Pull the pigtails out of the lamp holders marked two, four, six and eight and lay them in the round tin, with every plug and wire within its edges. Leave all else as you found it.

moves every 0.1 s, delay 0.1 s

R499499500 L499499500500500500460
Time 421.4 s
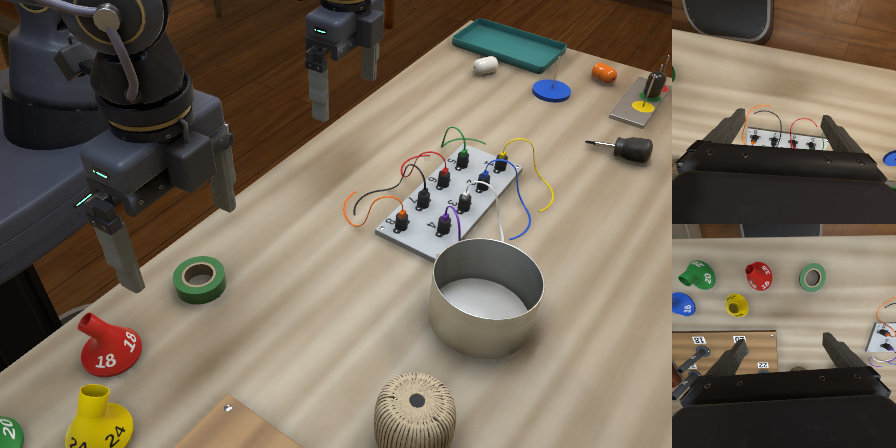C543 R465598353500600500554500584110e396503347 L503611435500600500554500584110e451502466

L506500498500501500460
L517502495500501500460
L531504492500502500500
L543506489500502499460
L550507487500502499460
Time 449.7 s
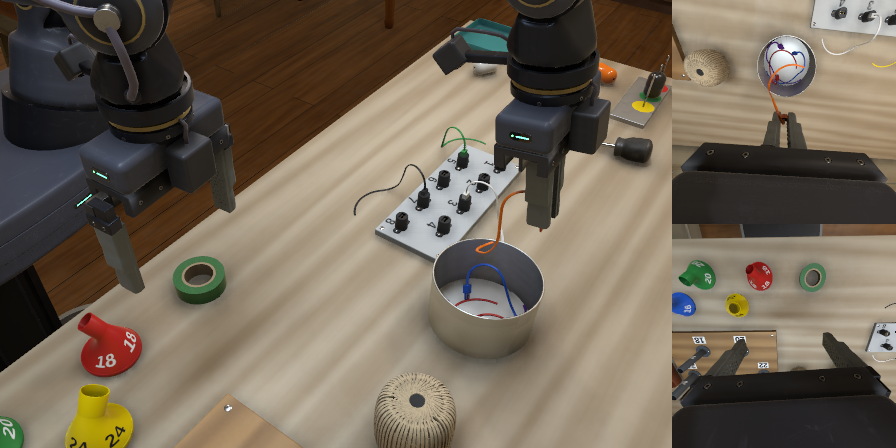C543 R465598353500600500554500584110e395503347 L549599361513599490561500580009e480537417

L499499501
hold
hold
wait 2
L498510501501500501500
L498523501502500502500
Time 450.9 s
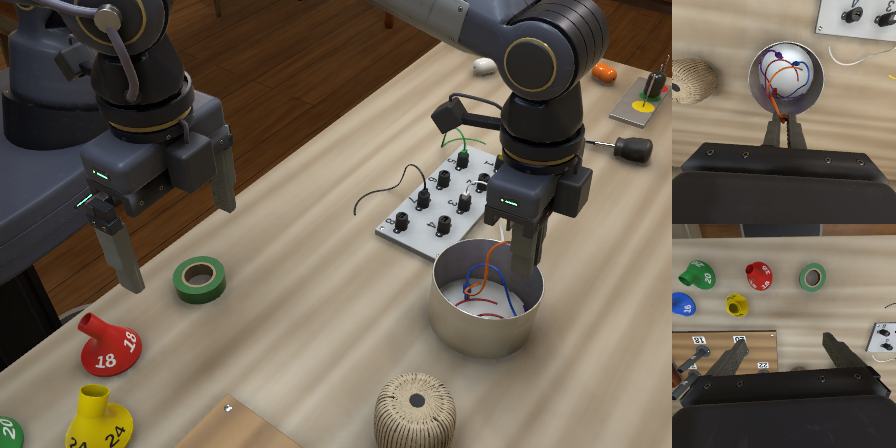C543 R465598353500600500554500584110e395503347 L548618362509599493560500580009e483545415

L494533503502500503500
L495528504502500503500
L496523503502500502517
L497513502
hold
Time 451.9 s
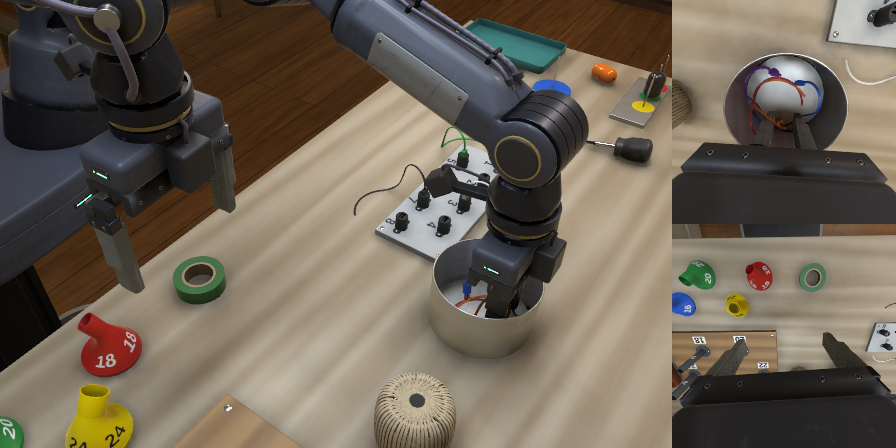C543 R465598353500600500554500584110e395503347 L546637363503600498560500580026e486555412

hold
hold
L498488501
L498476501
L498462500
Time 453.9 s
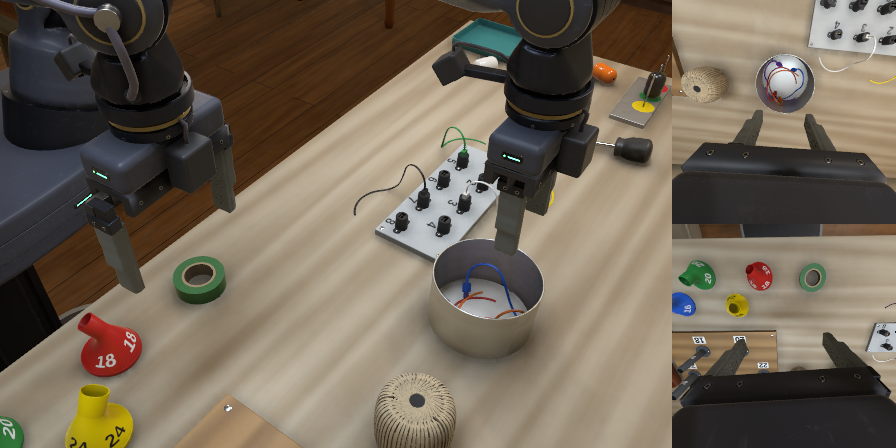C543 R465598353500600500554500584110e395503347 L545605363504600497560500580060e481542414

hold
hold
hold
hold
hold
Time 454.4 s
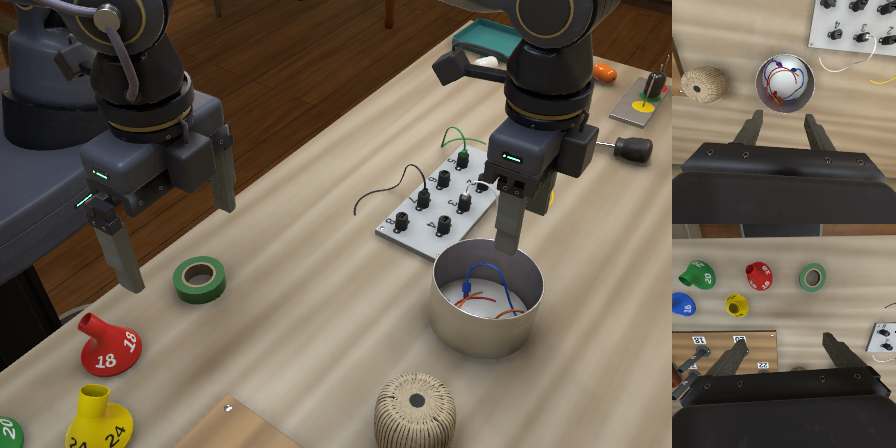C543 R465598353500600500554500584110e395503347 L545605363504600497560500580060e481542414

done
